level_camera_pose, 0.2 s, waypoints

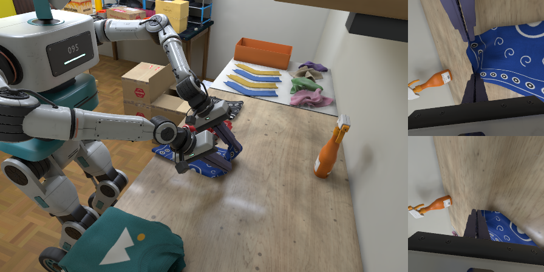R 115 540 602, 72 64 25, -69 68 24, 3. L 156 545 708, 67 73 -13, -69 68 25, 2. Base. Camera 1466, 5 58 81, 100 -9 0
R529635401572564525431568524003 L539636427567573487431568525002 B500500500

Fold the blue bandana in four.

R532635399573563525432569524002 L543636426569571487432570524001
